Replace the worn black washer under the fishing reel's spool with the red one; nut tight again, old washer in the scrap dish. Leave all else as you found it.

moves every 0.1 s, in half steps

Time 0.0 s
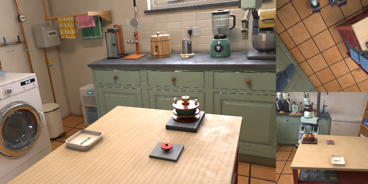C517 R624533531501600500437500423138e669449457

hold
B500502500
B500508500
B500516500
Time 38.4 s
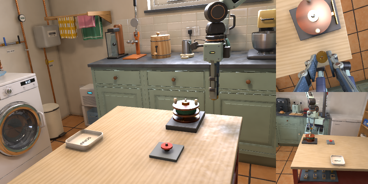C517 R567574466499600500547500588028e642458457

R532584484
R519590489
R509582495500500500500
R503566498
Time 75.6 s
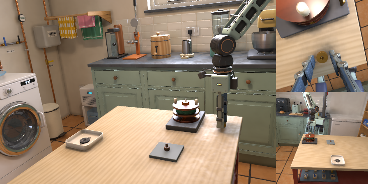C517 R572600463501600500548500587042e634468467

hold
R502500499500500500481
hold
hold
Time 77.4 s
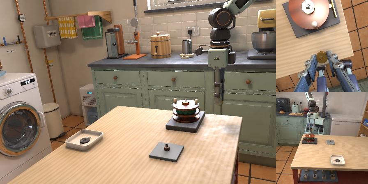C517 R568575465500600500547500588028e643460460

R438440533500486500500
R423468542500482500500
R416492546500482500500
R416504546500484500500
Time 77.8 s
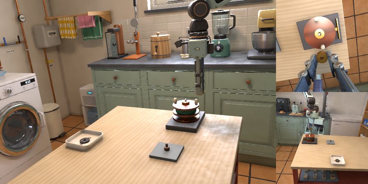C517 R552569474501600499536500593028e635467466

R421508543501486502500
R444518530501488502500
R469524518501492502500
R488516507
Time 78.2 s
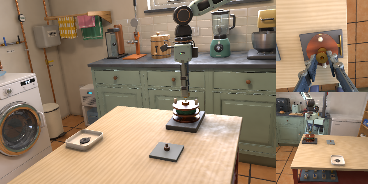C517 R541573480501600499529500596028e624477472

hold
hold
R500500500
hold
R500504500
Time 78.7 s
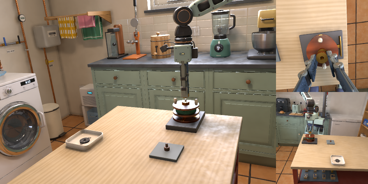C517 R541573480500600500529500596028e624477472

R500506500
R500508500
R500508500
R500510500
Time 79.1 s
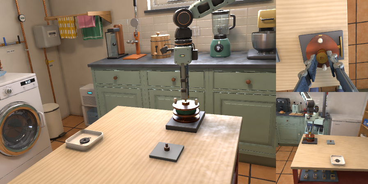C517 R541575480500600500529500596029e624478472

R500510500
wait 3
R500502500
R500504500
hold
R500506500
hold
R500500500
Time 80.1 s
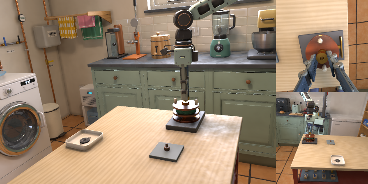C517 R541576480500600500529500596028e624478472

hold
hold
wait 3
R500500500500502500500
R500500500500514500500
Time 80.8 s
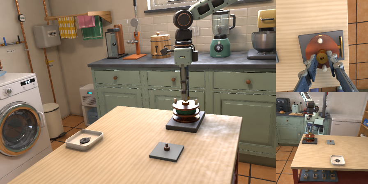C517 R541576480500600500529500596028e624478472

R500502500500530500500
R500502500500564500500
R500502500500594500500
R500502500500608500500
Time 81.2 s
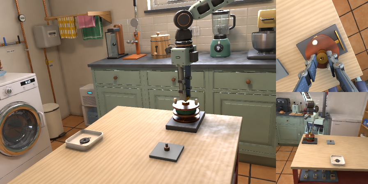C517 R541576480500600500568500573028e623476469

R500502500500610500500
R500502500498610501500
R499502498498610501500
R499502498500610500500
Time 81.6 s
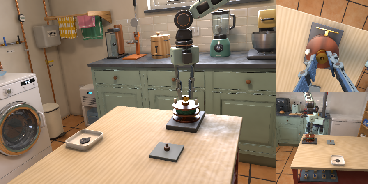C517 R541576480500600500600500499028e620472463

R499502498499610498500
R499502498497612499500
R499502498500610500500
R497502499500610500500
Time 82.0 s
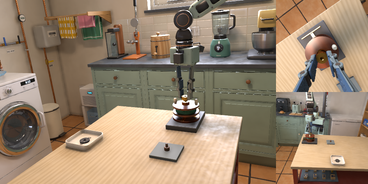C517 R541576480500600500566500425028e618470456

R497502499497610499500
R497502499497608499500
R497502499500610500500
R497502499500610500500
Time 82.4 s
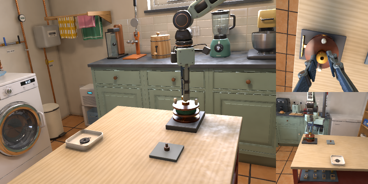C517 R541576480500600500488500401028e615469450

R498502501498610501500
R498502501498610501500
R498502501498610501500
R498502501498610501500
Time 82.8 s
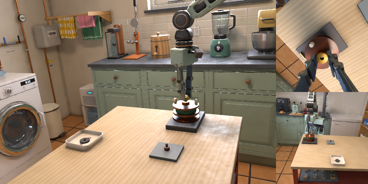C517 R541576480500600500419500441028e612468445

R498502501500612500500
R498502501500612500500
R498502501498608501500
R500502500498608501500
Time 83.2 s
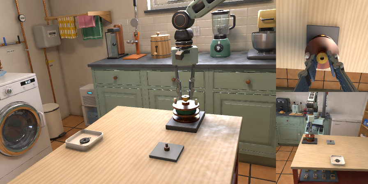C517 R541576480500600500402500521028e610468440

R500502500499612498500
R500502500499610498500
R500502500500610500500
R500502500500610500500
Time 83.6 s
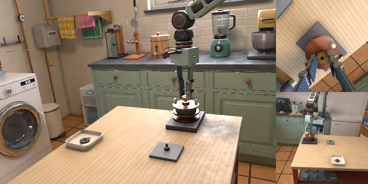C517 R541576480500600500450500587028e607469434

R500502500497612499500
R500502500497610499500
R500502500499608498500
R500504500499594498500
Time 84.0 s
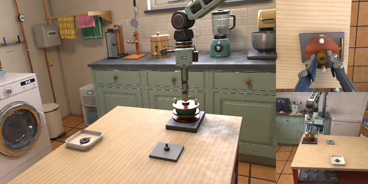C517 R541576481500600500531500595028e603471429

R502504499500576500500e481512472
R502504499500544500500
hold
hold
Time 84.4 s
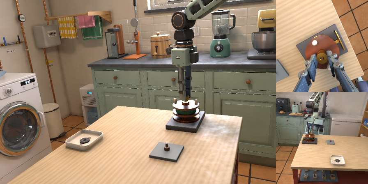C517 R541576481500600500562500578028e601472425

R500500500500500500500
hold
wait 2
R500500500500476500510
R500502500500448500500
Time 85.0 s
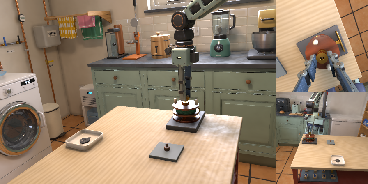C517 R541576481500600500552500585034e601472426

R500502500500422500500
R500500500502402499500
R500498500502390499500
R500498500500388500500
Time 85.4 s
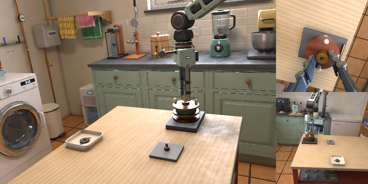C517 R541576480501600500480500598038e604471430

R500500500500392500500
R500500500501392502500
R500500500501390502500
R500500500500388500500
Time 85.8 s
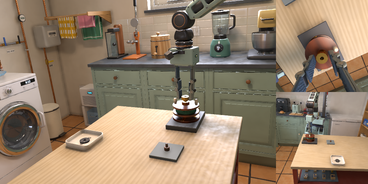C517 R541577481500600500415500552038e607469436

R500500500500390500500
R500500500500390500500
R500500500500388500500
R500500500503390501500
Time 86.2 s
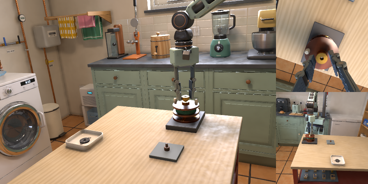C517 R541577480500600500404500471038e610469441

R500500500503392501500
R500498500500390500500
R499500503500390500500
R501500502500392500500
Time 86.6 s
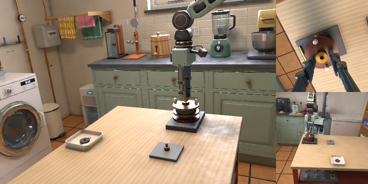C517 R541577481500600500457500410038e613468446

R502500499502390499500
R500500500502390499500
R500500500500390500500
R500500500500390500500
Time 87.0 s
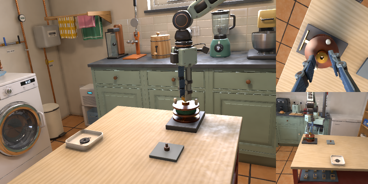C517 R541576481500600500538500408038e615469451

R500502500500390500500
R500502500501390502500
R500500500501390502500
R500498500500390500500
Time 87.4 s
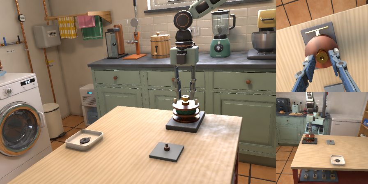C517 R541576480500600500594500467038e618470457

R498500501502392499500
R501502502502392499500
R500500500501390502500
R500500500500388500500
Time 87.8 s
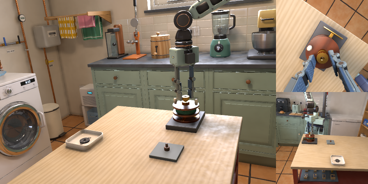C517 R541576480500600500588500547038e620473463

R502500499500388500500
R500500500500394500500
R500500500500416500500
R500500500500444500483
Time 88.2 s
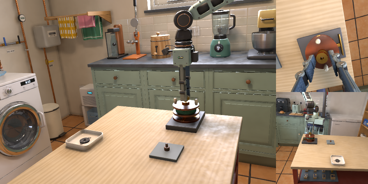C517 R541576480500600500536500593038e622476469

R500500500500484500500
R500500500500522500500
R499500498500564500500
R500500500500594500500
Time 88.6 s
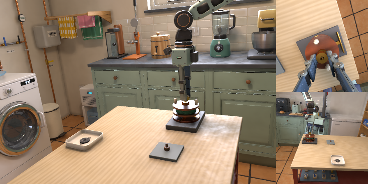C517 R541576480500600500560500580029e622475468

R500500500500610500500
R498500501498610501500
R498500501498610501504
R497500499500608500500
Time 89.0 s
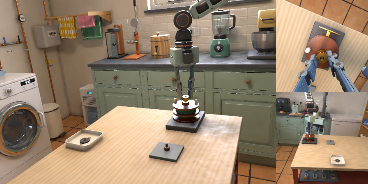C517 R541577480500600499600500509029e620472462

R499500498500612500500
R500500500500610500500
R498500501500610500500
R498500501500610500500
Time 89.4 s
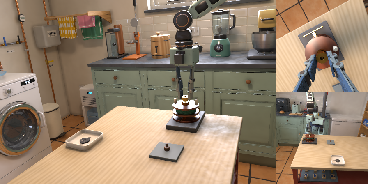C517 R541577480500600500573500432029e617470455

R497500499500610500500
R497500499498610501500
R498500501498610501500
R498502501497608499500
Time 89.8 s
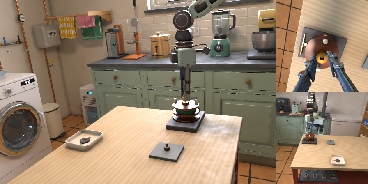C517 R541577480500600500499500400029e615469450

R498502501499610498500
R499502498500610500500
R500502500500612500500
R500502500498610501500
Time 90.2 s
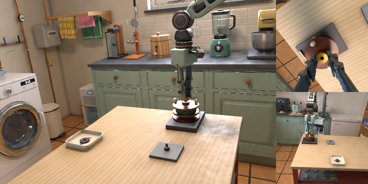C517 R541577480500600500425500434029e612468444

R500502500498610501500
R500502500500608500500
R500502500499610498500
R500502500498610501500
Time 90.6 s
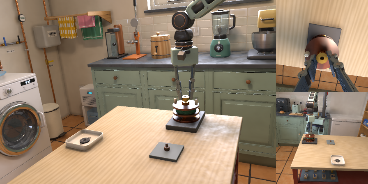C517 R541577481500600500401500511029e609469439

R500502500498608501500
R500502500499610498500
R500502500499610498500
R500502500499612498500
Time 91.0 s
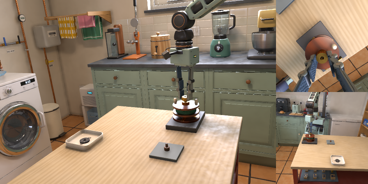C517 R541577481500600500442500581029e606470434

R500502500500610500500
R500502500499608498500
R500502500499608498500
R500502500499608498500
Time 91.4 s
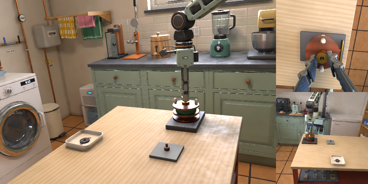C517 R541577481500600500521500598029e603471428

R500502500500596500500
R500502500500576500500
R500502500500544500500
hold
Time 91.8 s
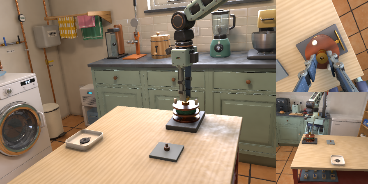C517 R541577481500600500562500578029e601473425

hold
R500502500500476500510
R500502500500450500509
R500502500500422500500
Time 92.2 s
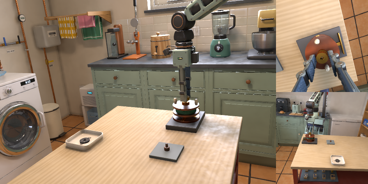C517 R541577481500600500541500591038e601472426

R500500500500400500500
R500498500500390500500
R498498501501388502500
R500498500501390502500
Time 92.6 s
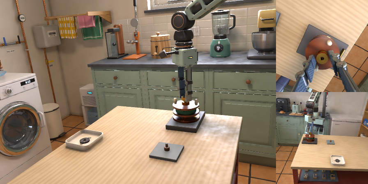C517 R541577480500600500461500592038e604470431

R500500500500392500500
R500500500502390499500
R500500500501390502500
R500500500501390502500
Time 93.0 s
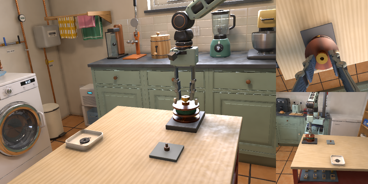C517 R541577480500600500406500533038e608469436

R501500502500390500500
R500500500500390500500
R500498500500390500500
R500500500502390499500
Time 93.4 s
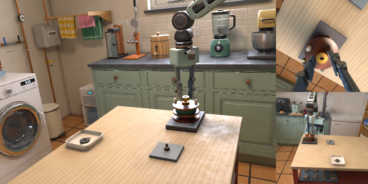C517 R541577480500600500412500452038e610468442

R498500501503390501500
R500500500500390500500
R500500500500390500500
R500500500500390500500
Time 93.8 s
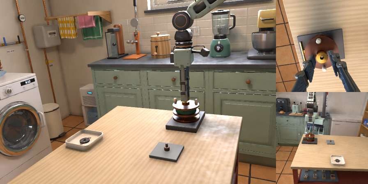C517 R541577480500600500477500403038e613469447

R500500500500390500500
R500500500500392500500
R500500500500390500500
R500500500501390502500
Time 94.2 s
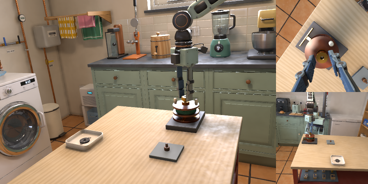C517 R541577480500600500556500417038e616469453

R500500500501390502500
R500500500502390499500
R500500500502392499500
R500502500500390500500
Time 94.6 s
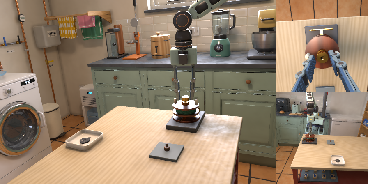C517 R541577480500600500599500487038e618471458

R500502500500390500500
R500500500501392502500
R500500500501388502500
R500500500500390500500
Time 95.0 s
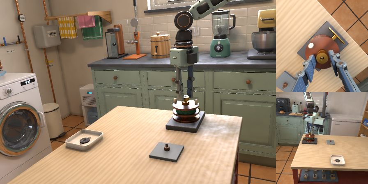C517 R541577480500600500576500565038e621473464

R500500500500394500500
R500500500500414500500
R500500500500442500484
R500500500500484500500
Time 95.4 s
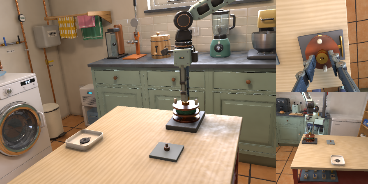C517 R541577480500600500531500595032e622476469

R500500500500522500500
R500500500500564500500
R500500500500596500500
R500500500500606500500
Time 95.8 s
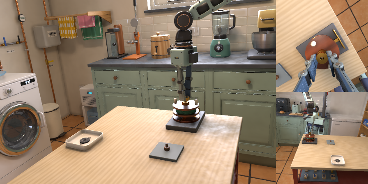C517 R541577480500600500575500566028e621474466

R499500498500608500500
R499500498498612501500
R499500498498610501500
R499500498498610501500
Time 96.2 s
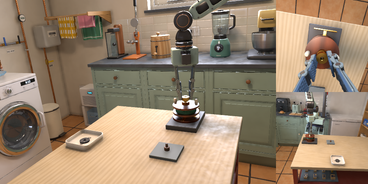C517 R541577481500600500599500489028e619471460

R499500498498610501500
R499500498497612499500
R497500499499608498500
R497500499499608498500
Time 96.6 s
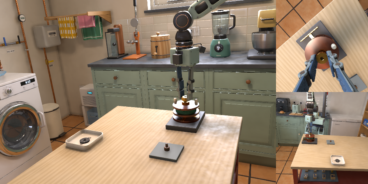C517 R541577481500600500558500418028e616470454

R497500499500610500500
R497500499498610501500
R497500499498610501500
R497500499500608500500
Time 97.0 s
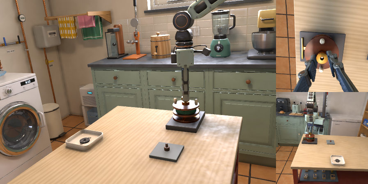C517 R542577480500600500478500402028e614468448

R497500499500610500500
R497500499498610501500
R498500501498610501500
R498500501498610501500
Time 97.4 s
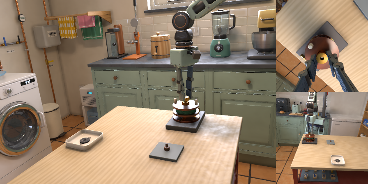C517 R541577480500600500413500451028e611468443

R498500501498612501500
R498502501498610501500
R498502501500612500500
R498502501500612500500
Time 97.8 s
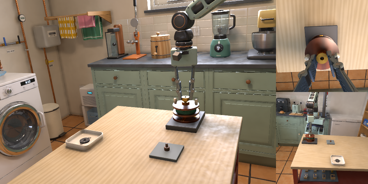C517 R541577480500600500405500531028e608469437

R500502500500610500500
R500502500500610500500
R500502500498610501500
R500502500497612499500
